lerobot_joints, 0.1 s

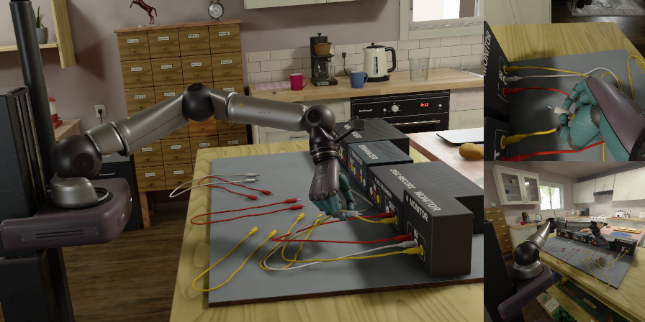R joints -30 76 -78 67 42 65 108, 683 -154 74, 44 -10 -89, -55 -82 -18, 1, tips 17 35 106, 19 56 108, 6 45 62, -10 43 55, -22 42 51. Torso joints 707. Base. Camera 424 -1254 547, 2 96 -28, 100 -5 -8
{"j1.pos": -29.7, "j2.pos": 76.2, "j3.pos": -78.0, "j4.pos": 67.0, "j5.pos": 42.4, "j6.pos": 64.8, "j7.pos": 107.7, "grip.pos": 1, "thumb_x.pos": 17.4, "thumb_y.pos": 34.8, "thumb_z.pos": 106.3, "index_x.pos": 18.5, "index_y.pos": 55.7, "index_z.pos": 108.3, "middle_x.pos": 6.5, "middle_y.pos": 44.9, "middle_z.pos": 62.5, "ring_x.pos": -10.0, "ring_y.pos": 43.1, "ring_z.pos": 55.4, "little_x.pos": -21.8, "little_y.pos": 41.8, "little_z.pos": 50.7, "t1.pos": 707.3, "forward.pos": 0.0, "left.pos": 0.0, "turn_left.pos": 0.0}

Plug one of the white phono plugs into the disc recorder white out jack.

{"j1.pos": -32.0, "j2.pos": 76.8, "j3.pos": -78.1, "j4.pos": 67.1, "j5.pos": 39.8, "j6.pos": 60.3, "j7.pos": 101.2, "grip.pos": 0, "thumb_x.pos": 18.1, "thumb_y.pos": 42.1, "thumb_z.pos": 102.8, "index_x.pos": 19.7, "index_y.pos": 48.3, "index_z.pos": 104.4, "middle_x.pos": 6.5, "middle_y.pos": 44.7, "middle_z.pos": 62.7, "ring_x.pos": -10.4, "ring_y.pos": 42.8, "ring_z.pos": 55.5, "little_x.pos": -21.4, "little_y.pos": 41.7, "little_z.pos": 50.7, "t1.pos": 707.2, "forward.pos": 0.0, "left.pos": 0.2, "turn_left.pos": 0.0}
